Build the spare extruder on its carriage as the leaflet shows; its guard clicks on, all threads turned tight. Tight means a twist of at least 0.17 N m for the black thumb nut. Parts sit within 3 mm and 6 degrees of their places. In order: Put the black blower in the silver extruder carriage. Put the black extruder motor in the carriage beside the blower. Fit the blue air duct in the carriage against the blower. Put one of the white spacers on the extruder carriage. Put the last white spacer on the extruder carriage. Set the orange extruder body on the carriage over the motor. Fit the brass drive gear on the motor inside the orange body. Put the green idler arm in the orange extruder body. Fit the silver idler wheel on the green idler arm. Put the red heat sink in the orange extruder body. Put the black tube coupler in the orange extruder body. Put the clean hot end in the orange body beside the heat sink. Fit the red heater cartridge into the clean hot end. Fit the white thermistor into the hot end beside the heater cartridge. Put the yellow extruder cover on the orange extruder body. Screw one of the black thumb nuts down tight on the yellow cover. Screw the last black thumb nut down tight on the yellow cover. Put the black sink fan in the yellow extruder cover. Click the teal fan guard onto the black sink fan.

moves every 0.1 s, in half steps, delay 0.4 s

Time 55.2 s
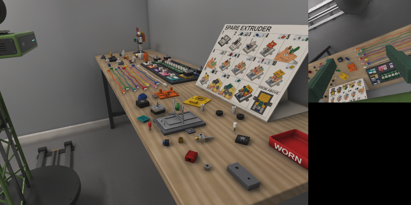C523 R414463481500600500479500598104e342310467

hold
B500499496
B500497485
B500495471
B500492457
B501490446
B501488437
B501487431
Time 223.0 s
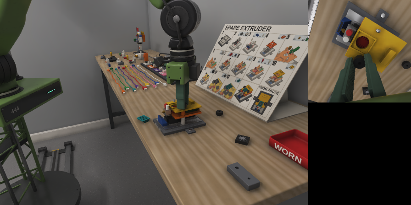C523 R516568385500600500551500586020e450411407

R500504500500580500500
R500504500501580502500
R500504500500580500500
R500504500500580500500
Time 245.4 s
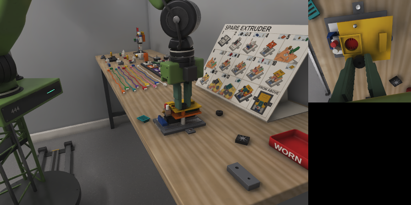C523 R516568385500600500592499540020e450412407

R500500500500580500500
R500500500500580500500
R500500500501580502500
R500500500501580502500
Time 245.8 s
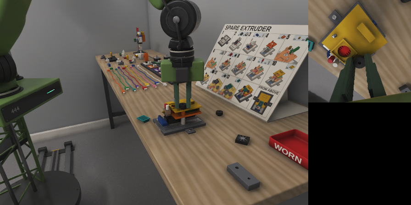C523 R515568385500600501598500479020e450412407

R500500500500580500500
R500500500500582500500
R500500500501582502500
R500500500501580502500
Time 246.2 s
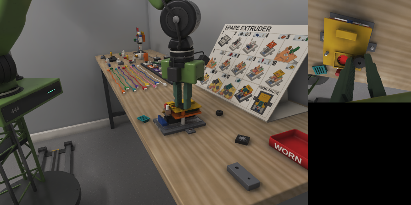C523 R515568385500600501568500426020e450412407

R500500500500564500500
R500500500500532500500
hold
hold
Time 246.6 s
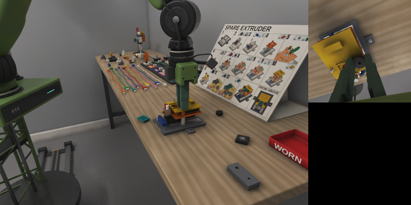C523 R515568385500600500512500401020e450412407

R500500500500466500510
R500500500500432500509
R500500500500420500500
R500500500500418500500
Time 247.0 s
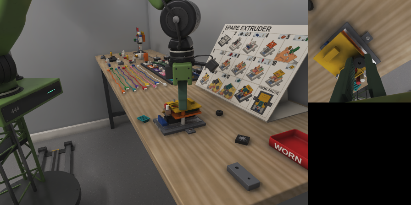C523 R515568385500600500490500400020e450412407

R500500500500420500500
R500500500502420499500
R500500500502420499500
R499500498499420498500
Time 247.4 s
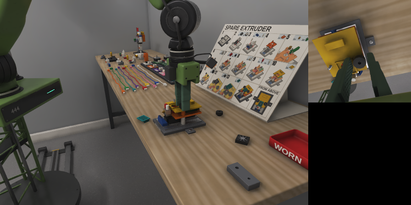C523 R515568385500600500538500408029e450412407

R500500500499420498500
R500500500500420500500
R502500499500420500500
R500500500500420500500
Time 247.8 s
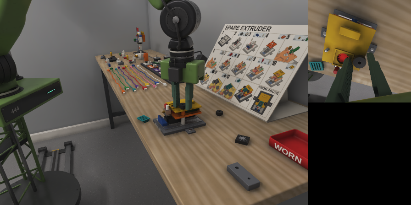C523 R515568385500600501585500447029e450412406

R500500500500420500500
R500500500500418500500
R500500500499418498500
R500500500499420498500
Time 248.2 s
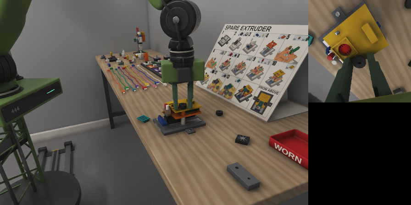C523 R515568385500600501600500506029e450412406

R501500502500420500500
R500500500500420500500
R500500500500420500500
R500500500500420500500
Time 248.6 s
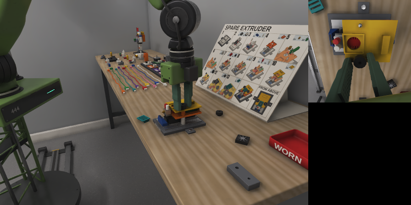C523 R515568385501600500578499563029e450412406

R500500500500420500500
R500500500499420498500
R500500500499420498500
R500500500500420500500
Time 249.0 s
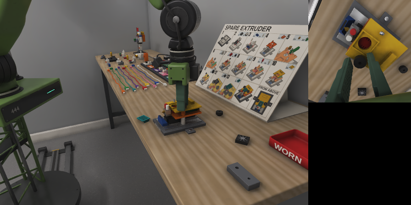C523 R516568385500600501527499596029e450412407

R500500500500420500500
R500500500500420500500
R501500502500420500500
R500500500500420500500
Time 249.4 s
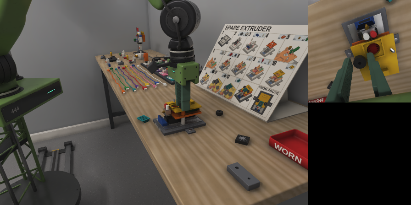C523 R516568385501600500466500594029e450412407

R500500500500420500500
R500500500499420498500
R500500500499420498500
R498500501500420500500
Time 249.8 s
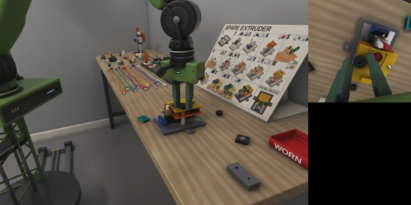C523 R516568385500600501418500557029e450412407

R500500500500420500500
R500500500500418500500
R500500500500440500484
R500500500500502500500
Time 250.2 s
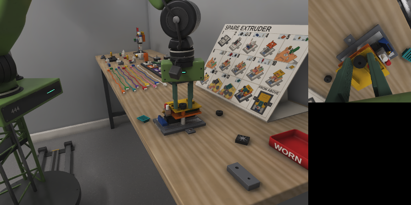C523 R516568385500600500400500499029e450412407

R500500500500556500500
R500500500500578500500
R500498500500582500500
R500498500500582500500
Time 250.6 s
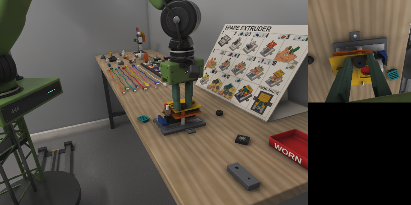C523 R516568385500600500411500453025e450412407

R500498500500580500500
R500498500500580500500
R500498500500580500500
R500498500501580502500
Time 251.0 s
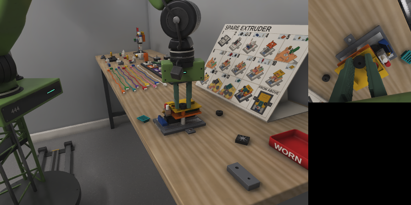C523 R515568385500600500400500510022e450412407

R500498500501580502500
R500498500500582500500
R500498500501582502500
R500498500501580502500
